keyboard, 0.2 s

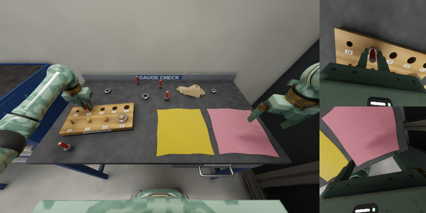R 431 366 228, 1 100 -1, 97 -1 -25, 110. L -406 463 385, 0 100 -1, 99 0 16, 25. Base. Head 0 50. Camera 1346, 0 77 64, 100 0 0

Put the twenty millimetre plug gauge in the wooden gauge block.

L> r1 z15
